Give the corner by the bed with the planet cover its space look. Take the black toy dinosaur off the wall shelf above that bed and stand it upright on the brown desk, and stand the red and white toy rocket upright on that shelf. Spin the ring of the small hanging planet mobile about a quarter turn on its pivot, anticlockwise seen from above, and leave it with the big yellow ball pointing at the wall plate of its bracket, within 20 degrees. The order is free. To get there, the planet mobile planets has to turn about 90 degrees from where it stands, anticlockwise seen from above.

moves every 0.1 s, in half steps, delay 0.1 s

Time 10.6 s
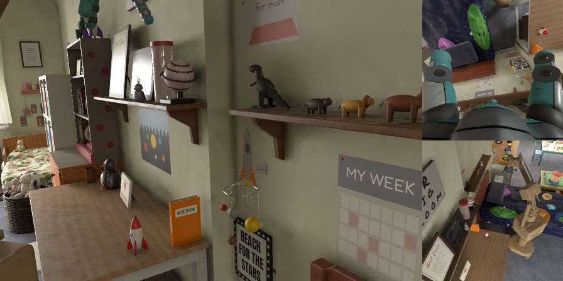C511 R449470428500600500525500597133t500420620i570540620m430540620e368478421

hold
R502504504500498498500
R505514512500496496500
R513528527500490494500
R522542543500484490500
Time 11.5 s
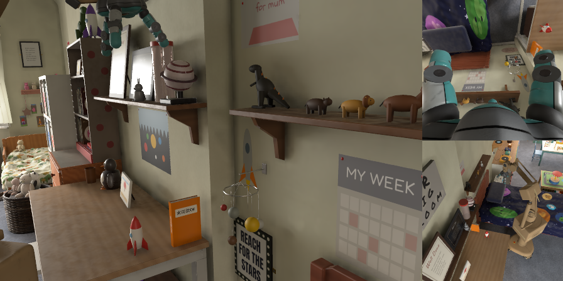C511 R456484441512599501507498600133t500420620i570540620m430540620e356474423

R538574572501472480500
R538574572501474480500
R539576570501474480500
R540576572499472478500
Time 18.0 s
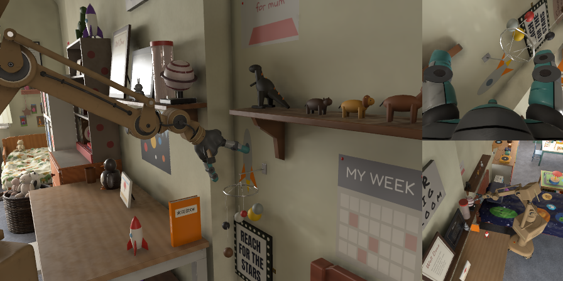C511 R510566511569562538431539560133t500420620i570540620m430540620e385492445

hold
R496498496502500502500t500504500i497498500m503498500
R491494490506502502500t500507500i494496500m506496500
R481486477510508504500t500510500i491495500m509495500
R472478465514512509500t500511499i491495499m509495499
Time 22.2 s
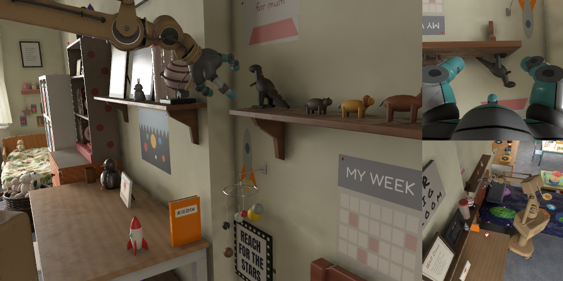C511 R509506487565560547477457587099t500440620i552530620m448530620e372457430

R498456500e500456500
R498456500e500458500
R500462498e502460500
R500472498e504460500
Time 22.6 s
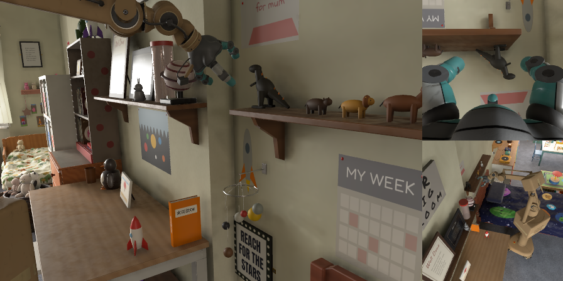C511 R509498487565560547477457587099t500440620i552530620m448530620e372448430

R500486500
hold
hold
hold
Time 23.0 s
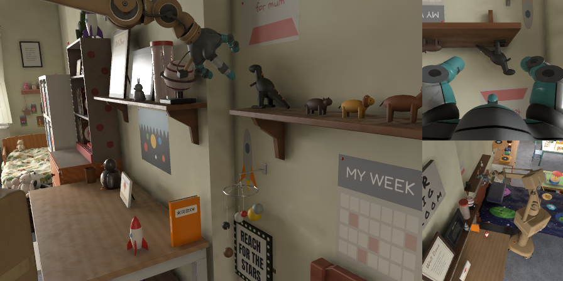C511 R509494487565560547477457587099t500440620i552530620m448530620e372443430

hold
R508502504
R519508513
R535516526
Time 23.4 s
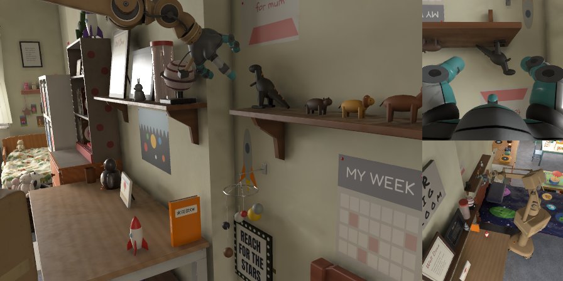C511 R510495488565560547477457587099t500440620i552530620m448530620e373443430

R546520534
R554522539
R554522539
R554524539502498500500
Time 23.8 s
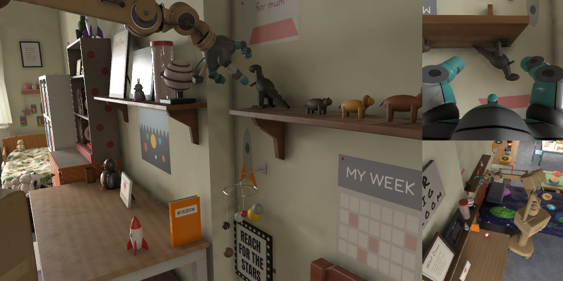C511 R520499495564561547477457587099t500440620i552530620m448530620e382449434

R552524539
R550524537
R546526534
R542526532
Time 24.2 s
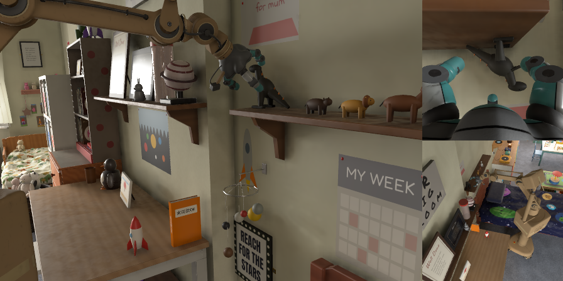C511 R531504503564560548477456587099t500440620i552530620m448530620e393459440

R537526528
R533526524
R529526519
R523522517
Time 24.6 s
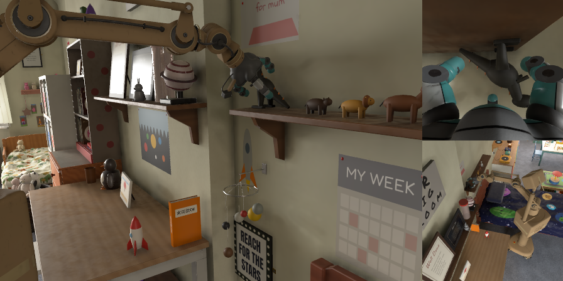C511 R539510508564560548477456587099t500440620i552530620m448530620e402469444

R519518515
R515514513
R513512511
hold
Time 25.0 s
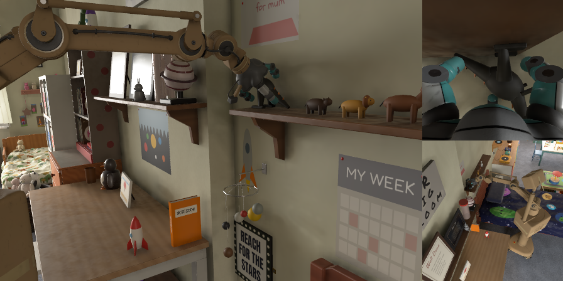C511 R543514511564560548477456587099t500440620i552530620m448530620e406476446

hold
hold
hold
R500500500
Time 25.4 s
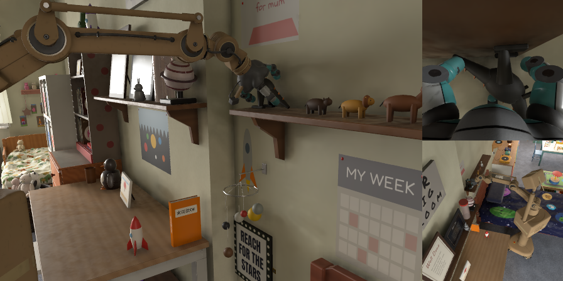C511 R544515512564560548477456587099t500440620i552530620m448530620e407478447

Rt500504500i497498500m503498500
R500500502t500507500i494497500m506497500
R500498502t500510500i491495500m509495500
R502498502t500511500i490494500m510494500
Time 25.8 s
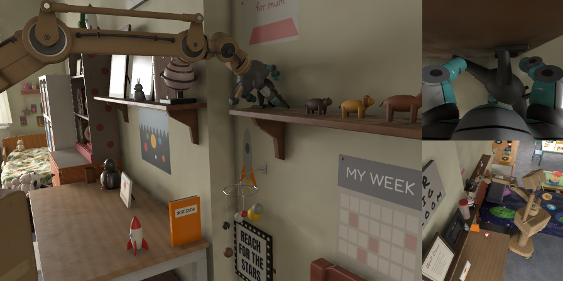C511 R544515512564560548477456587091t500444620i549528620m451528620e408478447

Rt500512500i490494500m510494500
R500500500t500512500i490494500m510494500
Rt500512500i489494500m511494500
Rt500502499i498499499m502499499
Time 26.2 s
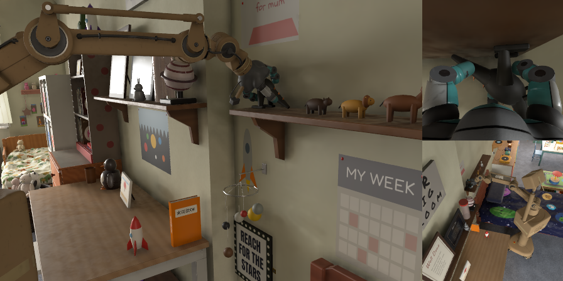C511 R545515512564560548477456587066t500458620i538522620m462522620e408479447

Rt500502498i496498498m504498498
Rt500503498i493496497m507496497
Rt500506498i491495497m509495497
hold
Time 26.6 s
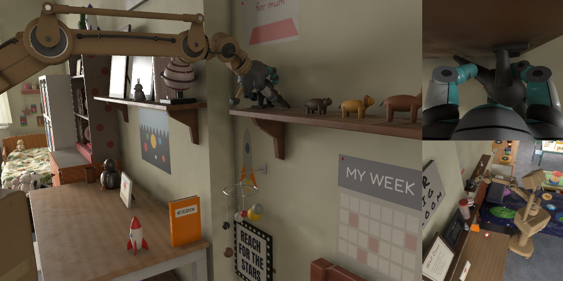C511 R545515512564560548477456587058t500462618i535520619m465520619e408479447

Rt500505499i491495497m510494497
Ri491495497
Rt500502500i491495497
Ri491495497m511494496
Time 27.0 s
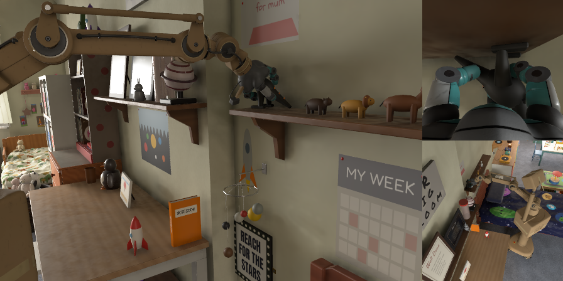C511 R544515512564560548477456587055t500466617i534520619m465520619e408479447

R500494500m511494496
R500484500i491496497m511494496
R500474500i490495496m510495496
R498470500t500501499i492495497m507496497
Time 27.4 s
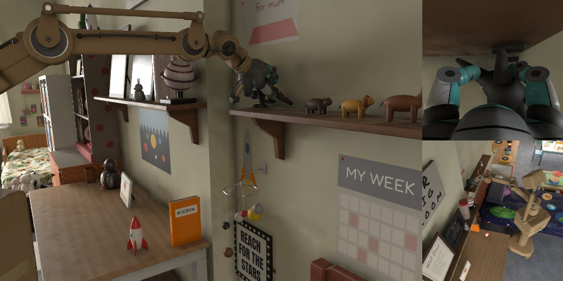C511 R545513513564560548477456587051t500467618i533519619m468518618e408479447

R498478500
R498488500
hold
hold
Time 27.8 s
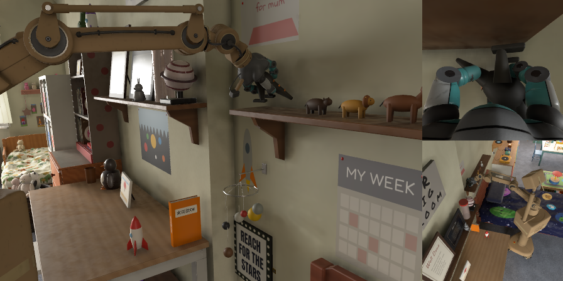C511 R545510513564560548477456587051t500467617i533519619m468518618e408479447

hold
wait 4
R488496491
R475496485
R453494472
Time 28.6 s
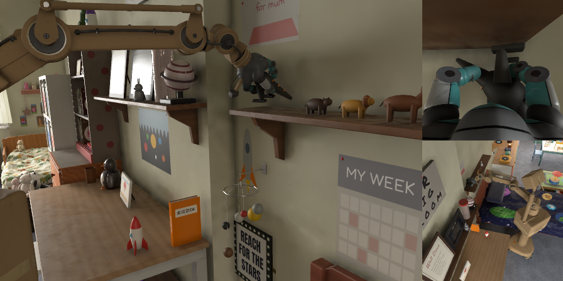C511 R543509512564560548477456587051t500467617i533519619m468518618e407478447

R438494463
R426494456
R422494452
R420494452
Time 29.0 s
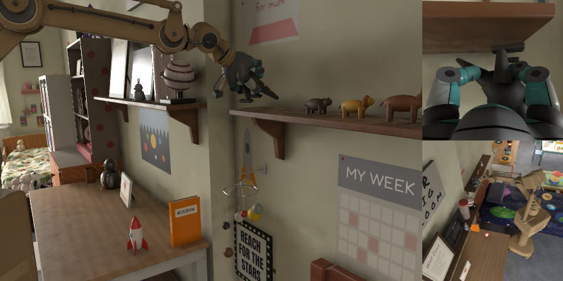C511 R530509504564560548477456587051t500467617i533519619m468518618e396462442

R418496452t500500501
R416500458
R414508464498498502500
R411526480498494502500
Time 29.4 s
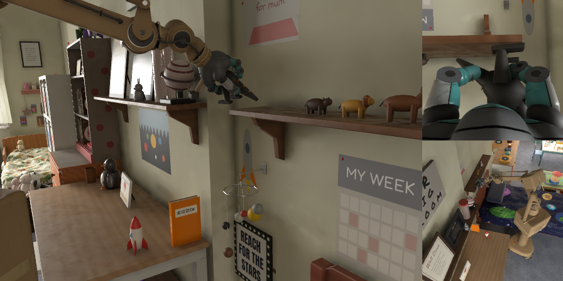C511 R513509495564560548477456587051t500467618i533519619m468518618e382449435

R412544498498492502500
R415558518496492504500
R418566530494490504500
R422570534496490504500
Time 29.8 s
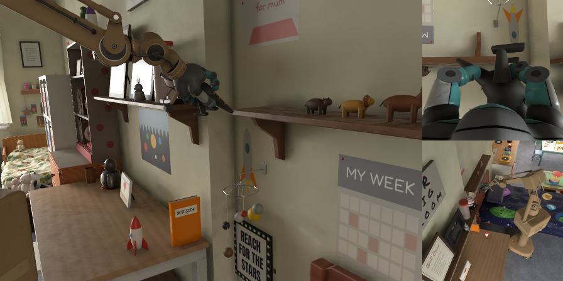C511 R495518495561562550473457586051t500467618i533519619m468518618e371443433

R422570536496488504500
R424570538496488504500
R426570542496488504500
R428568548496490504500
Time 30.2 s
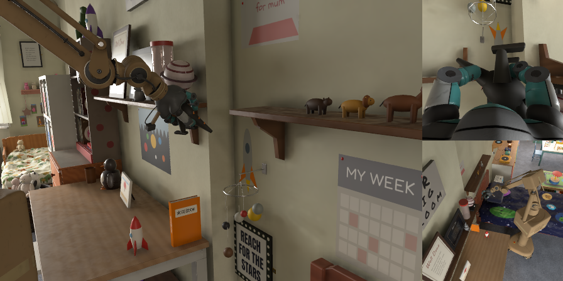C511 R479533503556564553467459585051t500467618i533519619m468518618e370443435

R429568551494490504500
R431566555494488504500
R433564557496488504500m506497498
R435564561496488504500m506497498
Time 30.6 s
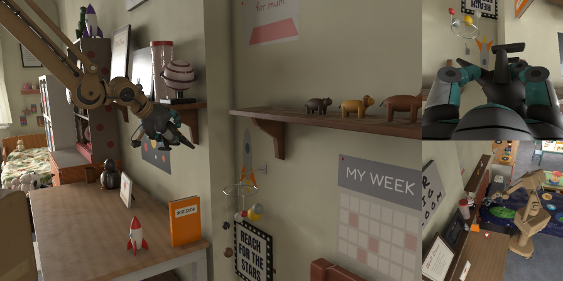C511 R465548514551567555461461584051t500467618i533519619m468518618e372445442

R437564565496488504500
R440560569496488504500
R442560571494488502500m507497498
R444558573494488502500t500501499
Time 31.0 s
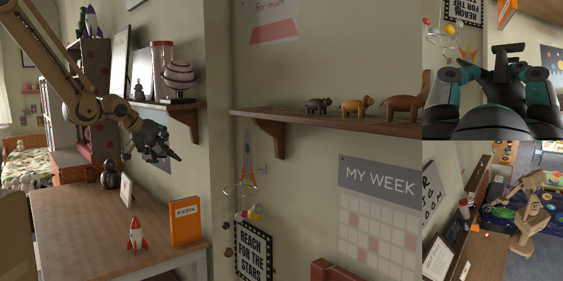C511 R452561528545569557455463581051t500467618i533519619m468518618e375450452

R446556575496488504500
R448554578496488504500
R448554578496488502500
R450550578496488502500
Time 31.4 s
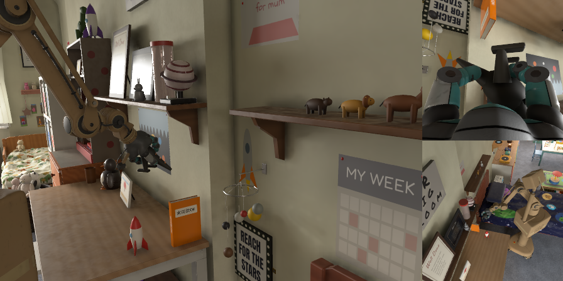C511 R441573544540571558449465578051t500468617i533519619m468518618e377458464

R450548578496490502500
R452546578496490502500t500499500m507496497
R452546578496488502500
R454544578496488502500
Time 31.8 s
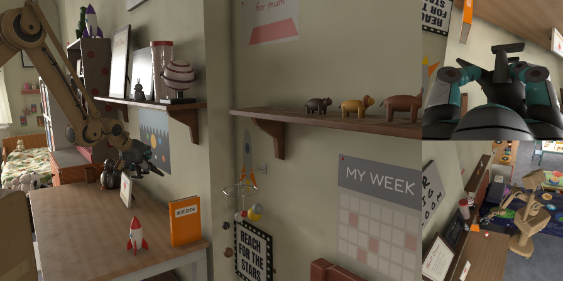C511 R431583560535574558443467575051t500467617i533519619m468518618e376467476

R454540576496490502500
R456538576496490502500t500501500
R456538576496490502500
R458536578496490502500
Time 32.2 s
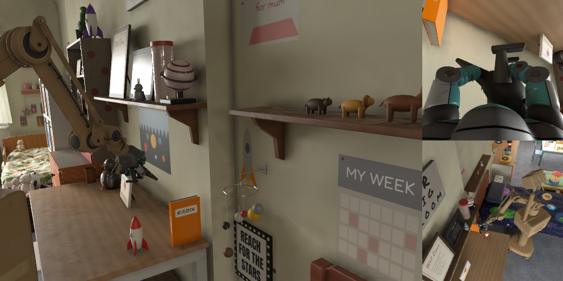C511 R422592577530576558438469572051t500467617i533519619m468518618e373477486

R458534578496490502500
R460532576496490502500
R460532574498490500500
R462530570498490500500
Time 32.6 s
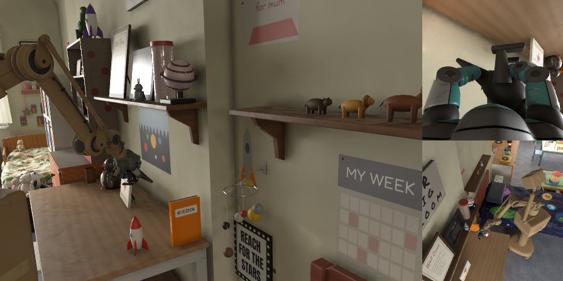C511 R413600593525578558433471569051t500467617i533519619m468518618e370487494

R465526564498492500500
R474518549498494500500
R482512531498496500500
R491506514
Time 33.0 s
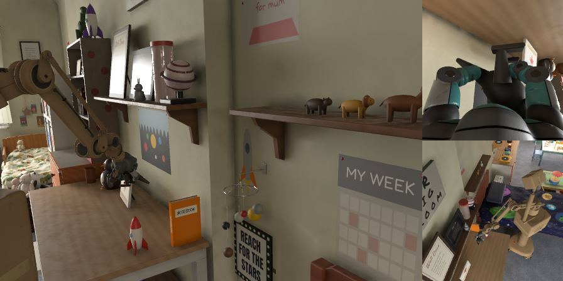C511 R407605605522579557430472566051t500467617i533519619m468518618e366497500

hold
hold
hold
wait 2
R500504500
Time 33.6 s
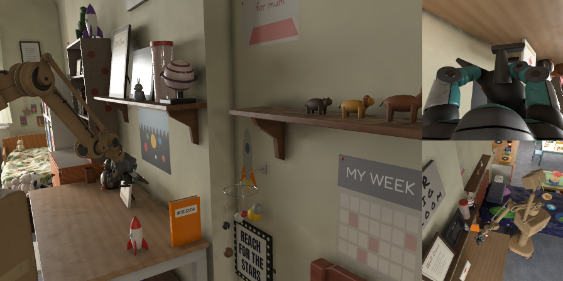C511 R406606606522579557430472565051t500467617i533519619m468518618e366499500

R500516500i492496497e502518498
R500528500e500530500
R500540498e500540500
R500548498i492496497e502546500
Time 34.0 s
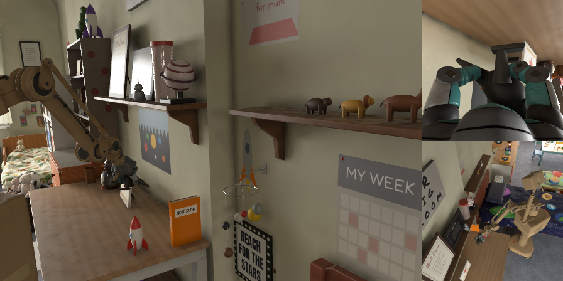C511 R406610606522579557430472565051t500467617i533519619m468518618e366503500

R498548498i492496497e502548502
R498546500i492496497e500546500
R500544500i492496497e500546500
R500542500i492496497m507497498e500544500
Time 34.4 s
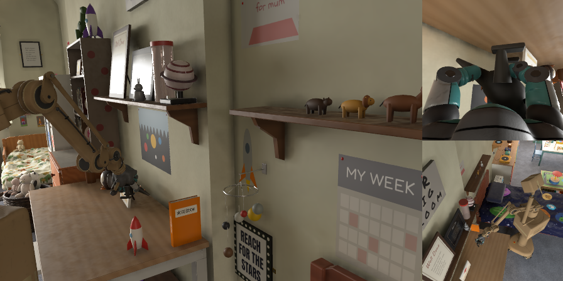C511 R406621606522579557430472565051t500467617i533519619m468518618e366512501

R500542500i492496497e500544500
R500542500i492496497e500544500
R500542498i492496497e500544500
R500542498i492496497e500542498
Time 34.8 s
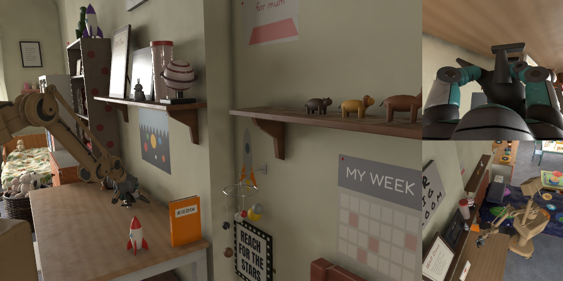C511 R406630606522579557430472565051t500467617i533519619m468518618e366522501

R500538498i492496497e500540500
R500542500i492496497e500544500
R498546500i492496497m507497497e500546500
R498540500i492496497e500540500
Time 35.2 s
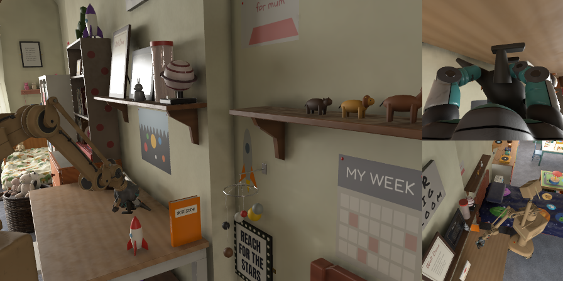C511 R406639606522579557430472565051t500467617i533519619m468518618e366531501

R500534500i492496497m507497497e500536500
R500534498i492496497e500536498
R500532498i492496497m507497498e500534498
R500526500i492496497m507497498e498530498
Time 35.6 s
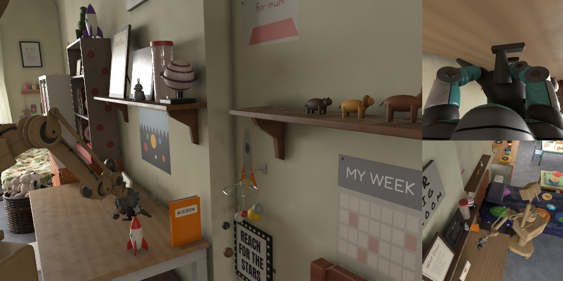C511 R406647606522579557430472565051t500467617i533519619m468518618e366539501

R500514500i492496497m507497498e500518498
Ri492496497m507497497
Ri492497497m507497497
Ri492497497m507497497
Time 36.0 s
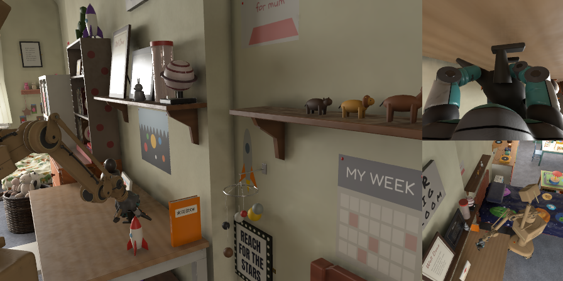C511 R406649606522579557430472565051t500467617i533519619m468518618e366543500

Ri492497497m507497498
Ri492497497m507497498
R500506498i492497497m507497498
R500516498i492497497m507497498
R500528500i492497497m507497497
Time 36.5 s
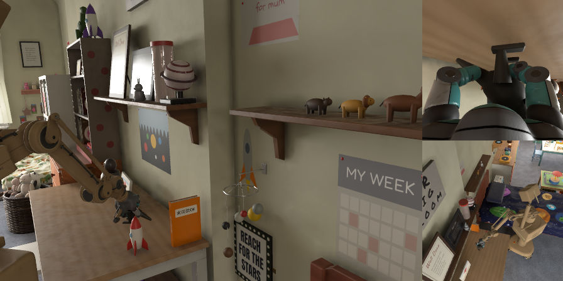C511 R406650606522579557430472565051t500467617i533519619m468518618e366543501

R498534500i492497497m507497497
R498530500i492497497m507497497
R500520500i492497497m507497498
R500510498i492497497m507497498
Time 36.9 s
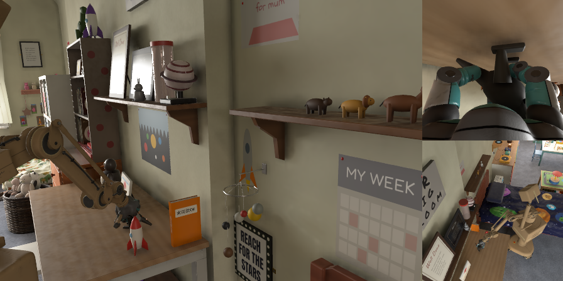C511 R406656606522579557430472565051t500467617i533519619m468518618e366548502

R500504498
hold
hold
hold
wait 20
